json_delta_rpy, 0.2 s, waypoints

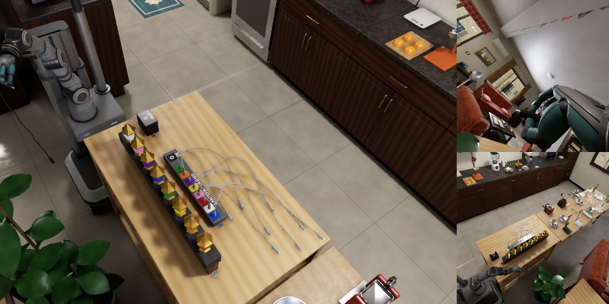R 441 -255 582, 63 -43 -64, 53 -36 77, 3, tips 14 26 90, 17 45 91, 6 38 53. Base. Camera 1577 -199 1444, -46 38 -80, 58 81 5

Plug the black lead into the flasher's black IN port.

{"arm": {"position": {"x": 0.1, "y": -0.4, "z": -0.1}, "rotation": {"roll": 0.0, "pitch": 0.1, "yaw": 0.2}, "grip": 0.00, "thumb": {"thumb_x": 1.9, "thumb_y": 8.0, "thumb_z": -3.1}, "index": {"index_x": 0.8, "index_y": -11.0, "index_z": -8.0}, "middle": {"middle_x": 0.0, "middle_y": 0.0, "middle_z": -0.1}}, "base": {"forward": 0.1, "left": -0.8, "turn_left": 0.0}}
